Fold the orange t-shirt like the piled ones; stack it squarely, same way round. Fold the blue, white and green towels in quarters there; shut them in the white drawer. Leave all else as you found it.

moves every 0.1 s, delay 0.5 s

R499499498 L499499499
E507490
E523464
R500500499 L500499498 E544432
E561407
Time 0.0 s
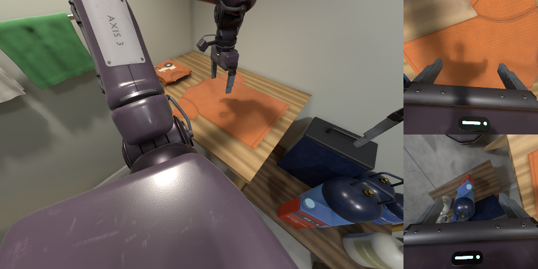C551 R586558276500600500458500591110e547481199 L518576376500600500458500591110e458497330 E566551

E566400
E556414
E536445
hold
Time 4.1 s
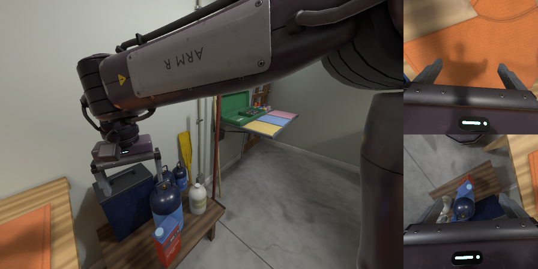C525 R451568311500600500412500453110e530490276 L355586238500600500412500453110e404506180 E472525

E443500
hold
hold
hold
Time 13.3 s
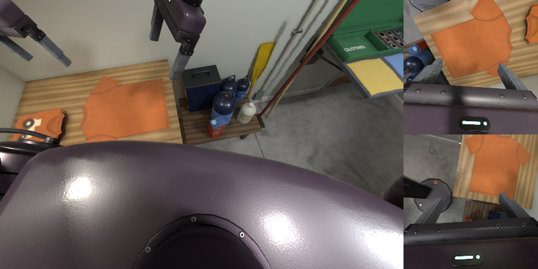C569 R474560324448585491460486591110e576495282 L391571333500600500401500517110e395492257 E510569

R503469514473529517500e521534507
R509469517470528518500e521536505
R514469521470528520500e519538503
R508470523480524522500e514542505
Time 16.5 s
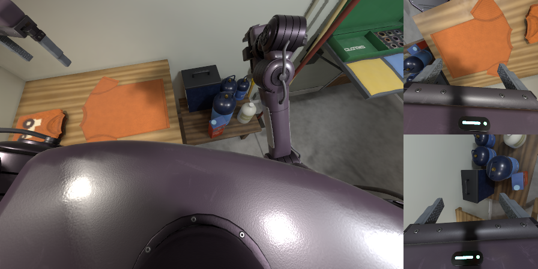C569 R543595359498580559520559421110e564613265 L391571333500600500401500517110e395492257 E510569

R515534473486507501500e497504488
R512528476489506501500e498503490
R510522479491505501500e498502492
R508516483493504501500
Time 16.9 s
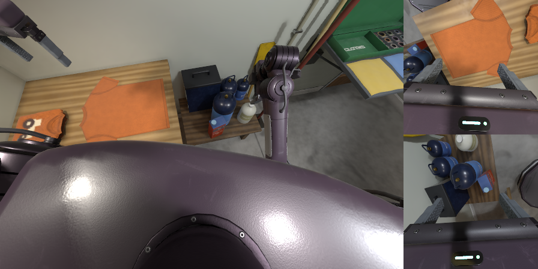C569 R556623348501596529499529404110e561617255 L391571333500600500401500517110e394492257 E510569

R504510488495502501500
R503505494
R502501498
hold
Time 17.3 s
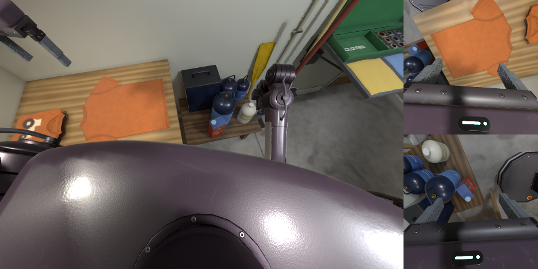C569 R562639336501600508487508401110e560619248 L391571333500600500401500517110e394492257 E510569

hold
hold
hold
R501499498
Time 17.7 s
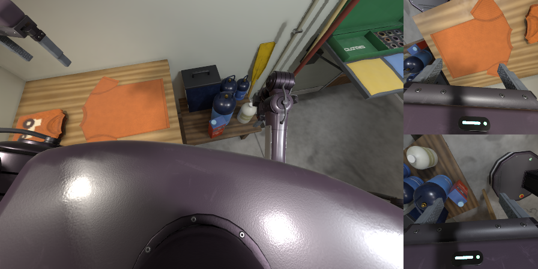C569 R565644331500600500483500401110e559620246 L391571333500600500401500517110e394492257 E510569

hold
R501499498
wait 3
L501500499
L501501500501501500500
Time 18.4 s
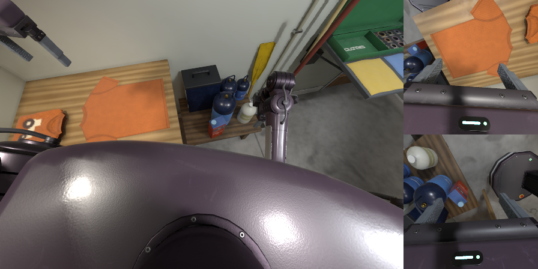C569 R565644331500600500484500401110e559620246 L391571333500600500401500517110e394492257 E510569

L502504502501504499500
L502507504501506499500
L502510506502507498500
L503513508503509498500e489512505
L503516509504512498500e486516505
L504519511505514497500e486517506
L507522513506515496500e486519506
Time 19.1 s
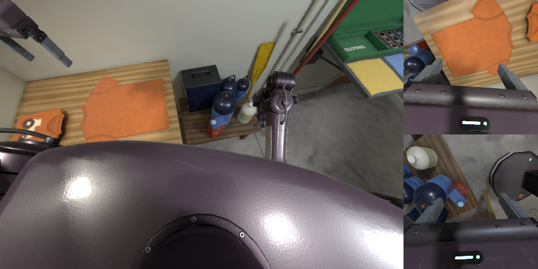C569 R565644331500600500484500401110e559620246 L391572334501600501402501520110e394492257 E510569

L509524516507516496500e485521507
L511526518509517496500e485524508
L514528519510518496500e484528507
L516529519511518496500e484532508
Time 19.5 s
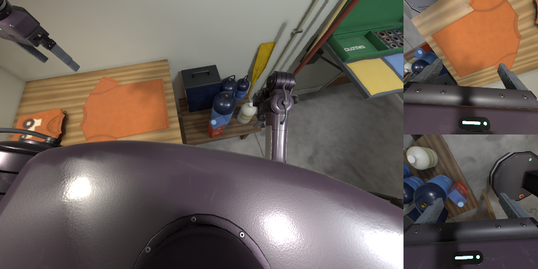C569 R565644331500600500484500401110e559620246 L392578338504600504406503534110e390497259 E510569

L519529521513519496500e485534508
L522530522514519496500e486536507
L525530523515518497500e488539508
L528529524517517497500e489543506
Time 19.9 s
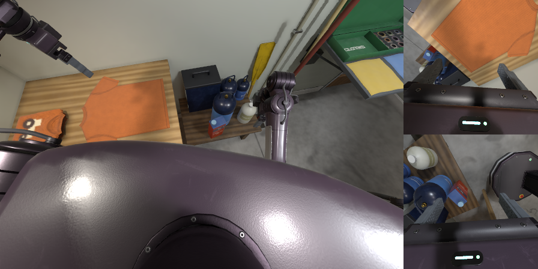C569 R565644331500600500484500401110e559620246 L395590346513598513417503556110e383506262 E510569

L530528523518516497500e491546504
L532526523519514498500e494547504
L533524522520513499500
L534522522520511500500
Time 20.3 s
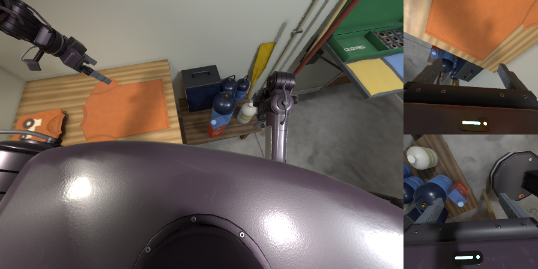C569 R565644331500600500484500401110e559620246 L405605357526593527440494580110e375526265 E510569

L535521521520508500500
L535518520520506501500
L534516517519504502500e512550499
L533514516518502503500e517554497
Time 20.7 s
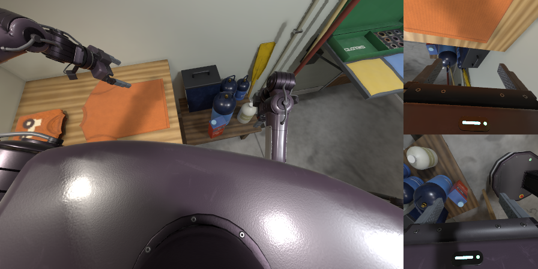C569 R565644331500600500484500401110e559620246 L416617367536584541458475587110e373541267 E510569

L532515513516499504500e522554496
L530513511514497505500e525549496
L526514508511496506500e529547495
L521513507508494508500e533545494
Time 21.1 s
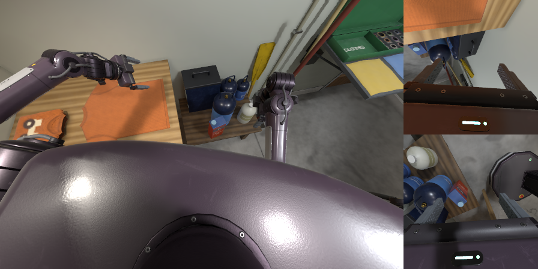C569 R565644331500600500484500401110e559620245 L431627377543569559470450581110e375563267 E510569

L513512506505491512500e535541495
L503508505500489516500e535534498
L496506502496489517500e534528501
L495505497492490516500e533524502
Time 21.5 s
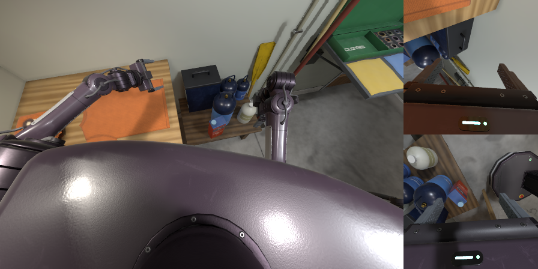C569 R565644331500600500484500401110e559620246 L445633384539555574474430566110e383585265 E510569

L497507490488492515500e534522503
L500507485486494513500e534519503
L504508480484496511500e533516503
L507508476483498509500e532513504
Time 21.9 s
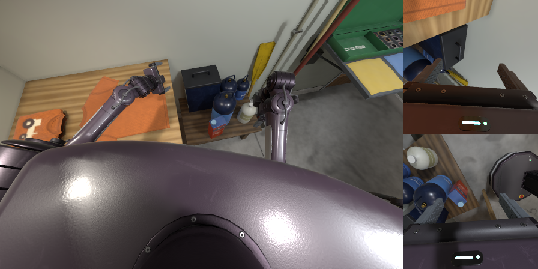C569 R564644331500600500484500401110e559620246 L450639387520556581480422559110e398603263 E510569

L510507474482500507500e531510504
L513505472481502505500e530508505
L515504471481503503500
L516502471482504502500
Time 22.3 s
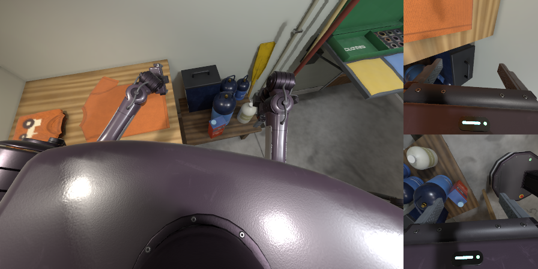C569 R564644331500600500484500401110e559620246 L449642384496570571489429570110e412612263 E510569

L517500472483505500500e526504504
L518499472484506498500e524503503
L518498473485507498500e522502503
L516496476486507498500e520501504
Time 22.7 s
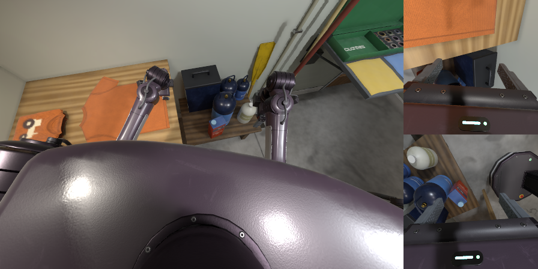C569 R564644331500600500484500401110e559620246 L453646373488586549496450587110e426618264 E510569

L515496479488506497500e517500504
L513496482490505497500
L511496484492504497500
L508496487494503498500
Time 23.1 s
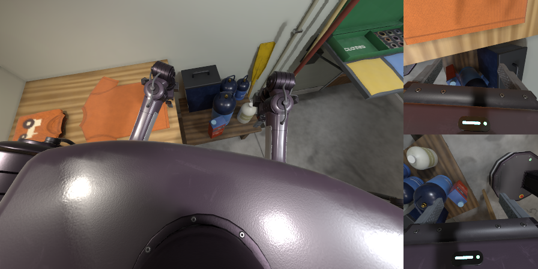C569 R564644331500600500484500401110e559620246 L461647360491596525504475597110e437620264 E510569

L506497490495503499500
L504498494497502499500
hold
L500499499
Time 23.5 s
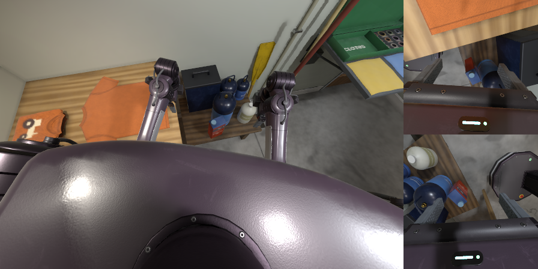C569 R564644331500600500484500401110e559620246 L468645350498600506513494599110e446620264 E510569

hold
hold
hold
hold
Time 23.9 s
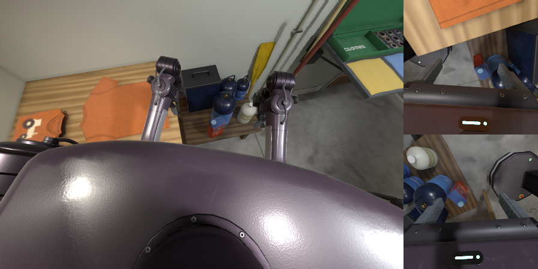C569 R564644331500600500484500401110e559620246 L470644347500600500517500599110e448620265 E510569

hold
L500499498
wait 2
E501500
E512495
E536485
E569470
L499499499 E600457
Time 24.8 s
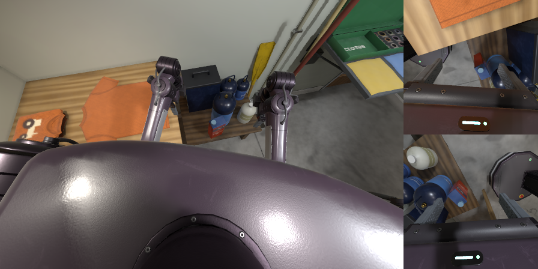C569 R564644331500600500484500401110e559620246 L471644347500600500517500599110e448620264 E510569

E623447
E633443
E628444
E609453
E579466
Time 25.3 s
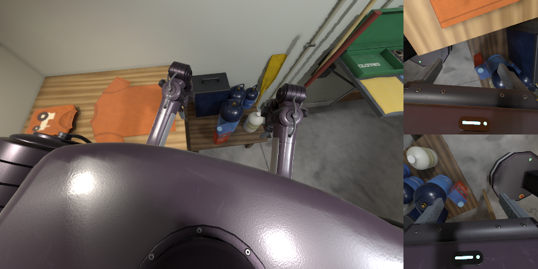C566 R576645321500600500471500404110e559621237 L485645349500600500530500596110e452621270 E517566

hold
hold
hold
hold
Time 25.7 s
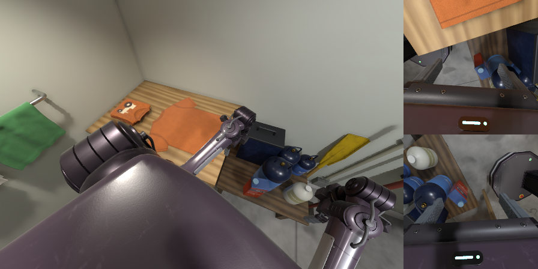C552 R609648264500600500425500434110e551625202 L547649336500600500575500566110e477625286 E549552

hold
hold
hold
B500501501
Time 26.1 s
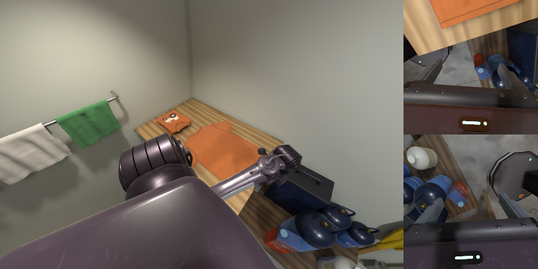C545 R614651232500600500410500457110e541627188 L573651318500600500590500543110e493627289 E565545

B500507504
B499515509
B499524514
B498533519
B497541524
B497547528
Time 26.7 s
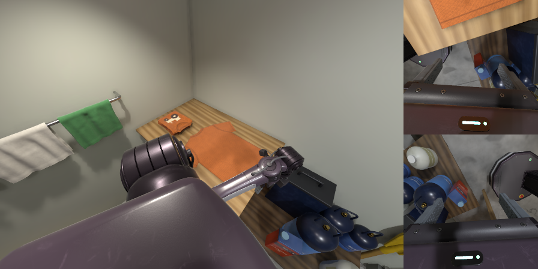C545 R614651231500600500410500457110e541627187 L573651318500600500590500543110e493627289 E565545

B497552530
B496556533
B496560535
B496562537
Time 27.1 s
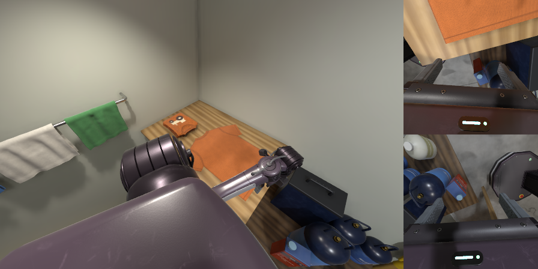C545 R614651232500600501410500457110e540627189 L573651318500600500590500543110e492627290 E565545

B495563537
B495562536
B496560535
B496557534
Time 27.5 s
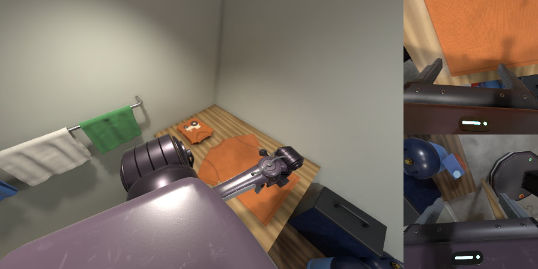C545 R614651231500600500410500457110e539627191 L573651318500600500590500543110e490627292 E565545

B496552531
B497546527
B498540524
B498533519
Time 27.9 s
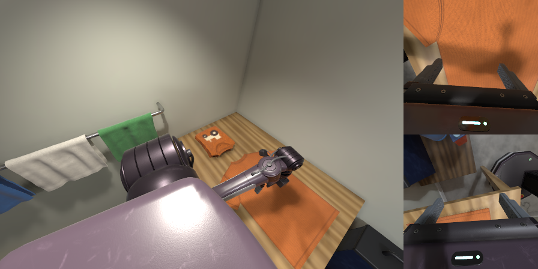C545 R614651231500600500410500457110e541627187 L573651317500600500590500543110e493627288 E565545

B499524514
B499516509
B500507505
hold
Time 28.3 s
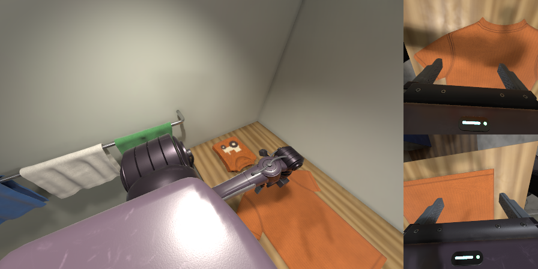C545 R614651231500600500410500457110e541627188 L574651317500600500590500543110e492627289 E565545

hold
hold
hold
hold
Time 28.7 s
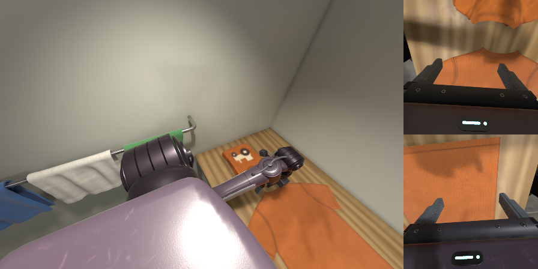C545 R614651230500600500410500457110e542627186 L574651317500600500590500543110e494627287 E565545

E495500
E477503
E447506
E413510
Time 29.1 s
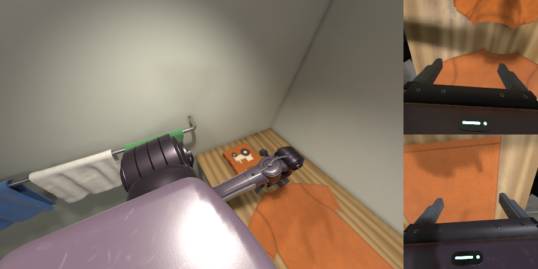C545 R614651232500600500410500457110e541627188 L573651318500600500590500543110e493627289 E565545

E385513
E367516
E362516
E371515
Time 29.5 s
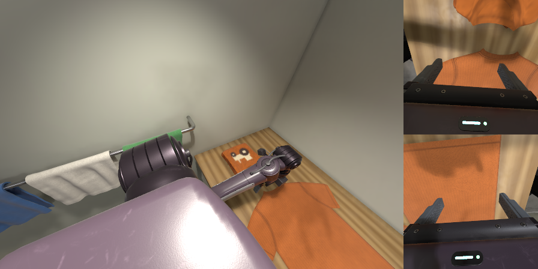C545 R614651238500600500412500452110e543627189 L569651321500600500588500547110e490627288 E562545

E392513
E423509
hold
hold
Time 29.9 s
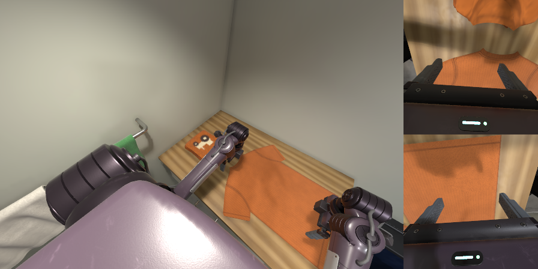C548 R601650284500600500439500420110e556626211 L525650342500600500561500579110e467626280 E538548

hold
hold
hold
hold
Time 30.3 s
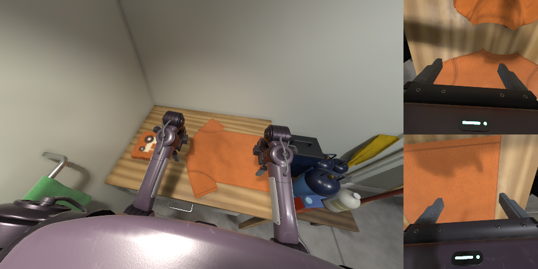C552 R562649327500600500486500401110e558625242 L468649341500600500515500599110e447625258 E509552

hold
R504502495500500500492 L506501493500500500493
R509504492500500500481 L512503486500500500483
R512506489 L515505481
R513507487500500500471 L517506479500500500470
R514509486 L519507477
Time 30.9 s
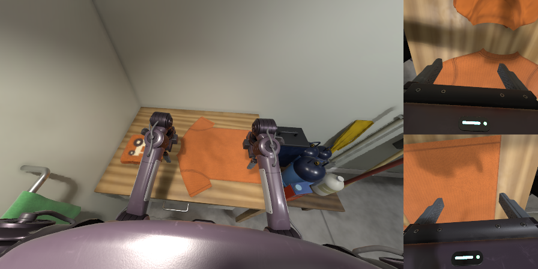C552 R556648331500600500492500400110e558625246 L461648339500600500508500600110e446625255 E505552

R515510487500500500484 L521508476500500500464
R516511486 L522510475
R516513485500501499484 L523511474500500499479
R516515486 L523512473
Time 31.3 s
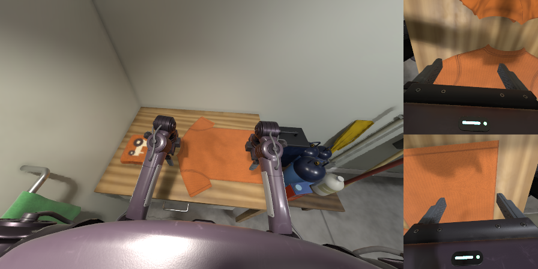C552 R559650328500600500492500400093e558625243 L466650334500600500508500600110e446625251 E505552

R515516486500500500485 L523514473500500500487
R514517487 L522515474
R512518489 L521517475
R510519491 L519519477
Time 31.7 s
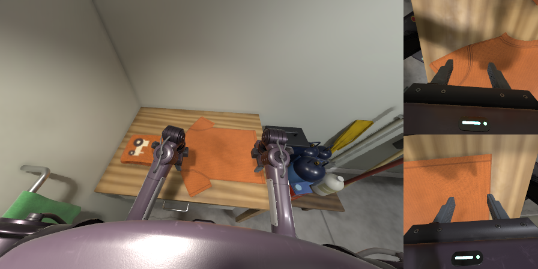C552 R566655323499600500492500400063e558626236 L475654324499600500508500600067e444626243 E505552

R508520492 L517520479
R506519494 L514521483500501499500
R504518495 L510522487
R502516497 L506521492
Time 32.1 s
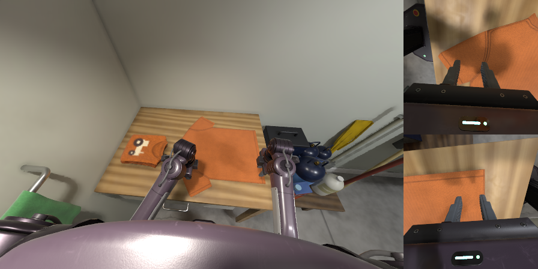C552 R574663317500600500492500400034e556626229 L486661312500600500508500600040e439626236 E505552

R500513498 L503518496
R500507499 L501511498
hold
hold
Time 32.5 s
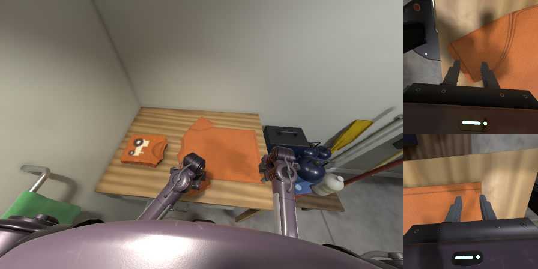C552 R577671314500600500491500400034e555626227 L493669304500600500509500600040e437626234 E505552

hold
hold
hold
R499499500
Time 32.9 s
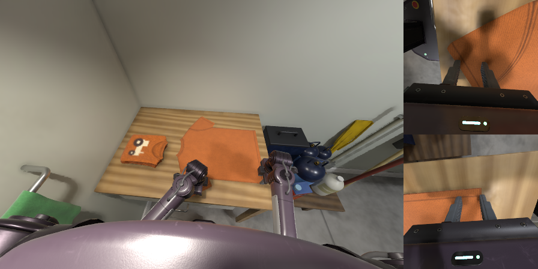C552 R578677313500600500491500400034e555626226 L495677302500600500509500600040e437625233 E505552

hold
R499499499
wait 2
R499501499 L500501499
R499503499 L500503499
R499503499 L499504499
R500503499 L499504499
hold
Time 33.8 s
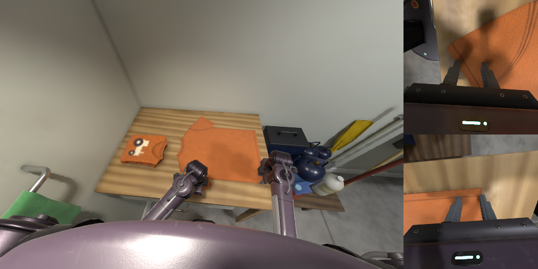C552 R578677314500600500491500400034e555626226 L495677302500600500509500600040e437625233 E505552

R499503499
hold
hold
R500503500500500500493 L499504501500500500490
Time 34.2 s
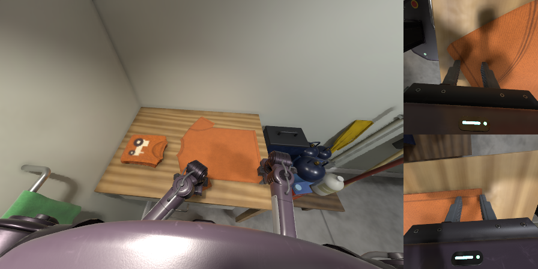C552 R578678314500600500491500400034e555626226 L495678302500600500509500600040e437625233 E505552

R500503501500500500490 L500504502500500500490
R500503502 L500504503500500500490
R500503503 L499504503
R500503502499500500490 L499504503500500501490
R500503501499500500490 L499504503500500501490
R500503501 L499504503501500500490
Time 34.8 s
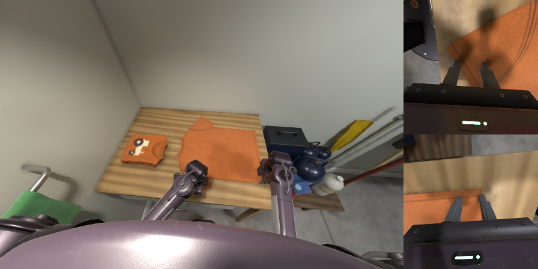C552 R578678315500600501491501400033e555626227 L495678303501600500509500600040e438626233 E505552

R500503501499500500495 L499504503501500500490
R500503502 L499504503500500500490
R500503502500500500497 L500504503500500500490
R500503502 L500504503500500500491
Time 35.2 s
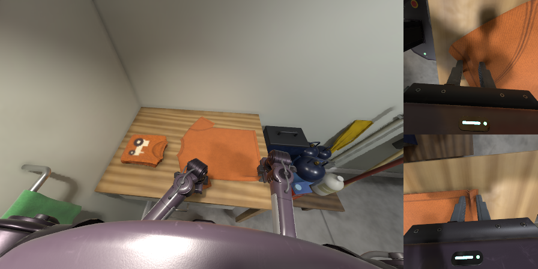C552 R578678316500600501491501400014e555626228 L496678304500600500509500600030e439626235 E505552

R500503501 L499504502500500500494
L499504501
R499503500
R499503500500500500490
